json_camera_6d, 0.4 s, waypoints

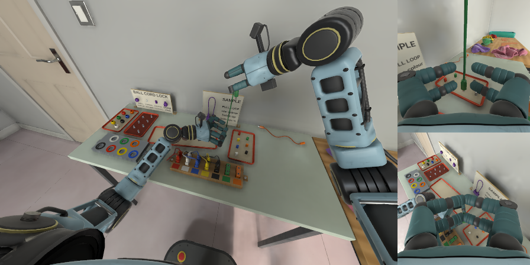R 103 -156 408, -48 -2 88, 80 -43 42, 0, tips 19 -3 109, 19 6 111, -19 5 110, -19 -6 110. L 118 -14 542, 98 -10 14, 17 70 -69, 21, tips 19 19 109, 19 -19 109, -19 -19 109, -19 19 109. Base. Camera 513, 0 -70 -71
{"right": {"position": [0.103, -0.156, 0.408], "rotation": [-0.368, -0.905, -0.214, 0.799, -0.426, 0.424], "gripper": 0.000, "thumb": [0.019, -0.003, 0.109], "index": [0.019, 0.006, 0.111], "middle": [-0.019, 0.005, 0.110], "ring": [-0.019, -0.006, 0.110]}, "left": {"position": [0.118, -0.014, 0.542], "rotation": [0.036, -0.705, -0.708, 0.170, 0.702, -0.691], "gripper": 0.021, "thumb": [0.019, 0.019, 0.109], "index": [0.019, -0.019, 0.109], "middle": [-0.019, -0.019, 0.109], "ring": [-0.019, 0.019, 0.109]}, "base": [0.000, 0.000, 0.000]}

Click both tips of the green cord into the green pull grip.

{"right": {"position": [0.103, -0.156, 0.408], "rotation": [-0.363, -0.907, -0.215, 0.801, -0.422, 0.424], "gripper": 0.000, "thumb": [0.019, 0.011, 0.096], "index": [0.019, -0.016, 0.088], "middle": [-0.019, -0.015, 0.089], "ring": [-0.019, 0.015, 0.089]}, "left": {"position": [0.128, -0.025, 0.537], "rotation": [0.036, -0.706, -0.708, 0.170, 0.702, -0.692], "gripper": 0.021, "thumb": [0.019, 0.018, 0.109], "index": [0.019, -0.019, 0.109], "middle": [-0.019, -0.018, 0.109], "ring": [-0.019, 0.018, 0.109]}, "base": [0.000, 0.000, 0.000]}
